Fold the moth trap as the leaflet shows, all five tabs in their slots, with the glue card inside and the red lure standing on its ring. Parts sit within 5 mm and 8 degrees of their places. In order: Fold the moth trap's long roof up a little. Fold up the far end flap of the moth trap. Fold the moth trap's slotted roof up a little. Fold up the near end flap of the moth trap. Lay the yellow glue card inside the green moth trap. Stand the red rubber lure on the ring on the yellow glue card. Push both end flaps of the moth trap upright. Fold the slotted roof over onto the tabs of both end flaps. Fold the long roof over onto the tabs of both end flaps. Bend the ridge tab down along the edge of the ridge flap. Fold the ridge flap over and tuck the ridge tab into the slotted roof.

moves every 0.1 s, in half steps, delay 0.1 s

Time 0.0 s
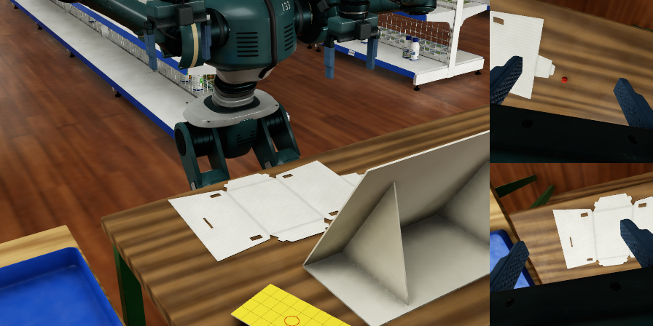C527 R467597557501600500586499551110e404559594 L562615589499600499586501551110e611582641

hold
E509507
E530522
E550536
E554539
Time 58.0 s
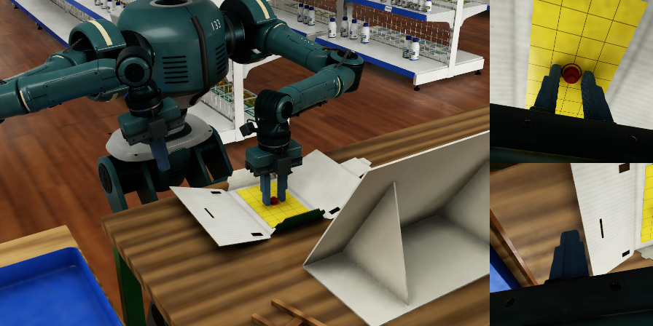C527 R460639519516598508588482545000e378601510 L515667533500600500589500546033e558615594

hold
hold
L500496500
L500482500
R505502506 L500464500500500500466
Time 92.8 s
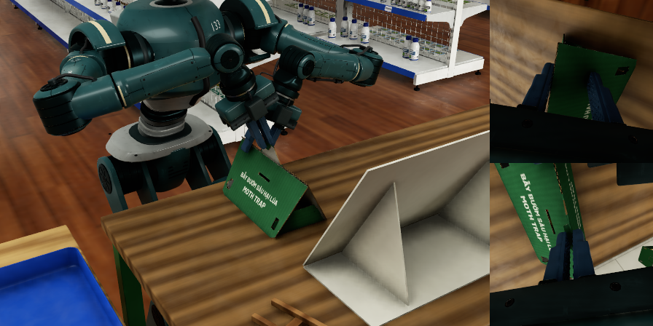C527 R511632530534592519580461545006e421598501 L504647551456586476576550541040e574621620

hold
hold
hold
R504504501
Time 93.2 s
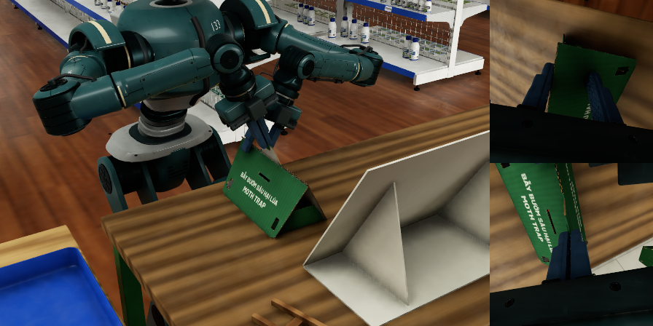C527 R511632530534592519581461545001e421598501 L504647551456586476576550541040e574621620

hold
R504508501
R504510501
R506512502
R506514502
R506516502
R506518502
R508520503
R508522503
R508524503
R508526503
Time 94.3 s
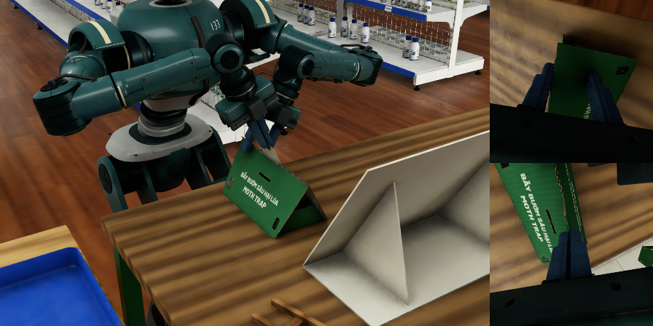C527 R511632530535592518580461545001e421598501 L504647551456587476576550541040e574621620

R509528504502500501500
R509530504
hold
L497508498
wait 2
R513514506502500501514
R514502507501498503533
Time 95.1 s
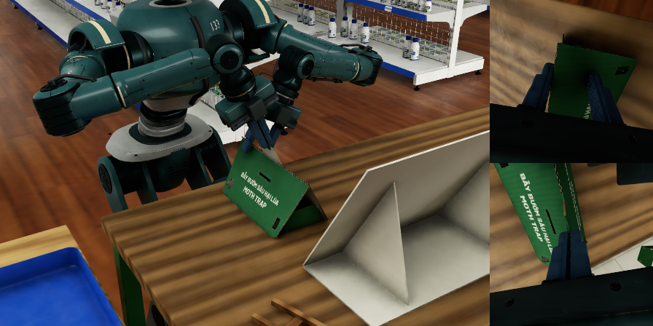C527 R511632530535592519580461545003e422599501 L504647551456587476577550541040e574621620

R503494499 L498508499
R486500493499500502500
R481508489
R482510488499500502500
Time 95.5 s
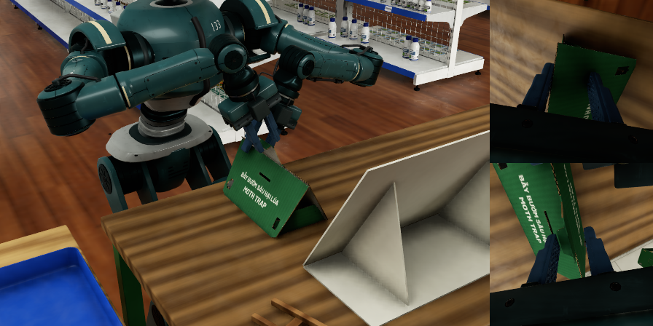C527 R511633530533593519581462546034e421599501 L504647551456587476576550541040e574621619

R488506492
hold
hold
hold
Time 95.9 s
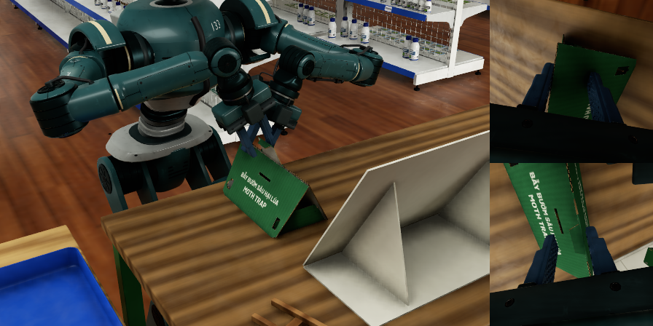C527 R509634529533593518581463546034e420599501 L504647551456587476576550541040e574621619

hold
R490508490502502497500
R479514485505502493500
R480516486507500490500
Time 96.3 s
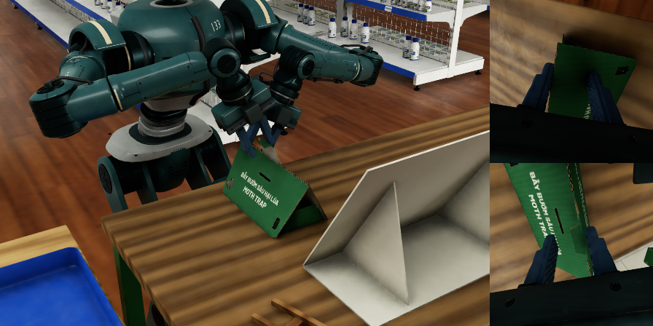C527 R507635527534592519581461545034e415601500 L504647551456587476576550541040e574621619

R488516492506500487500e456514501
R492518494507500486500
R492520494510500485500
R493522495511500484500
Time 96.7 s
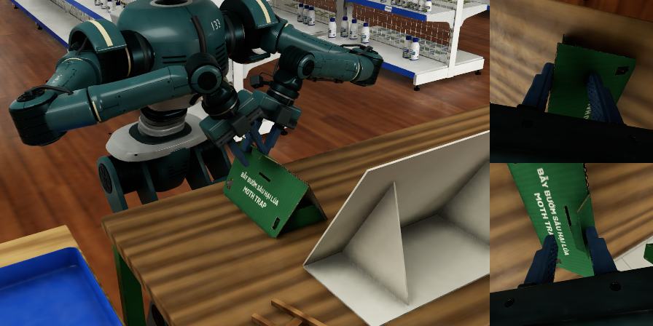C527 R504638526543587524576451542034e406605501 L504647551456587476576550541040e574621619

R495524497509500484500
R498524499509500484500
R502524501509500484500
R504522501509500484500
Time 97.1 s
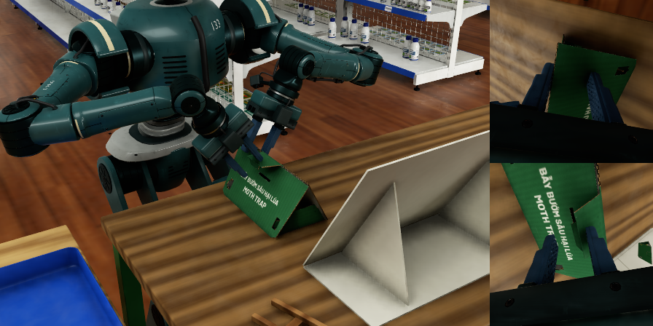C527 R504643525554579530569438538034e399611503 L504647551456587476576550541040e574621619

R506520502509500487500
R506518502507500490500
R506516502503500492500
R504510501
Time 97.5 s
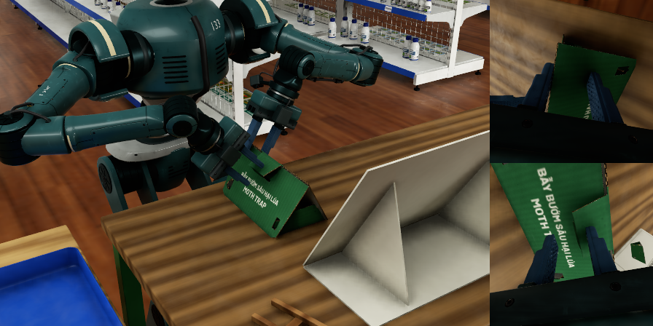C527 R505647526561572534563430535034e396614504 L504647551456587476576550541040e574621619

hold
hold
hold
hold
R503504502
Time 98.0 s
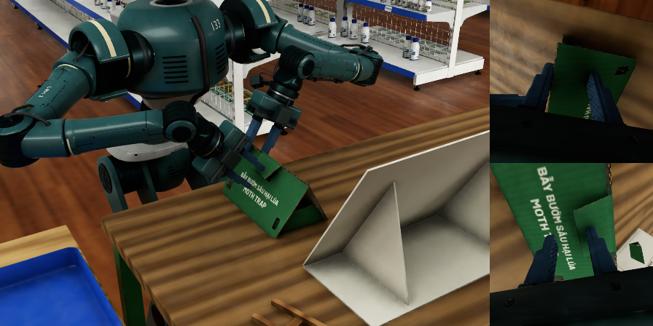C527 R505648526561571534562430535034e396615504 L504647551456587476576550541040e574621619

R505506503
R506508502
R506508502
R506508502
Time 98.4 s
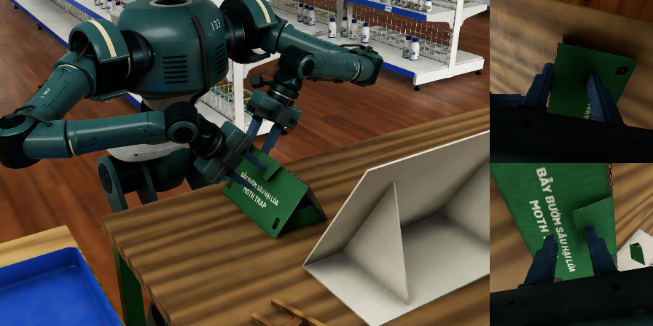C527 R506649527561571534562430535034e397615504 L504647551456587476576550541040e574621619

R506506502
R506506502
R506506502
hold
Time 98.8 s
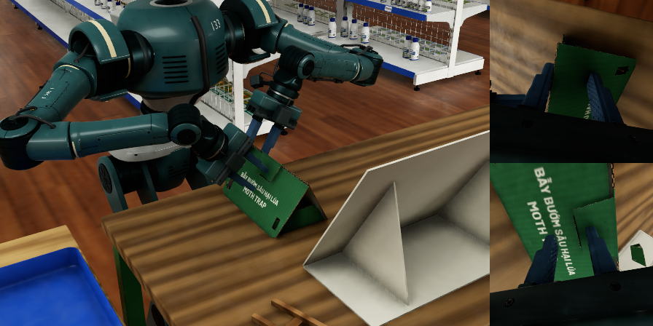C527 R507650527562571534562430535034e398616504 L504647551456587476576550541040e574621619

hold
R500502500 L501502503
R497498498 L505494503
R482480490 L513474509
R465458481500500500535 L524454511500500500530
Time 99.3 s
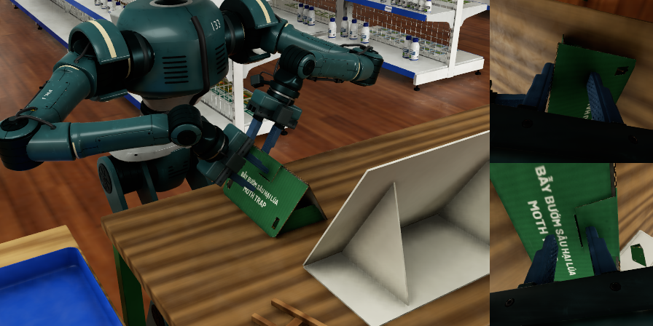C527 R507650527561571535562430534034e397615504 L505646551456586477576550541040e575620621

R450450478498500506500 L536448515501500498500
R440448478495500511500 L548450516502500497500
R428446477489500519500 L567454515503500495500
R418444475486498527500 L584460516505500493500
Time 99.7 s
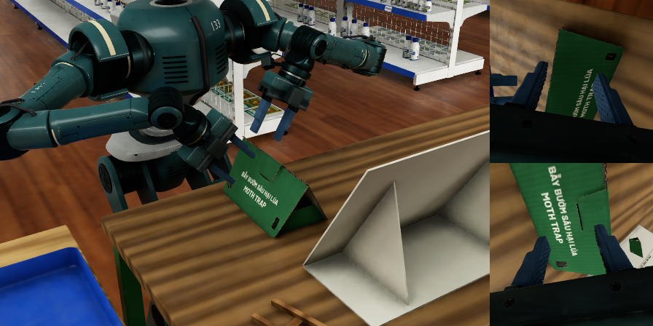C527 R495639522557575532566434536063e388608506 L514635555457587477577549541064e578613626

R415444476484498530500 L591464516504500491500
R415442476484500530500e477458509 L594464516505498489500e506484519
R413442474484500530500e479460510 L592464514507498490500e510470528
R418444475485500529500 L591464516507500490500
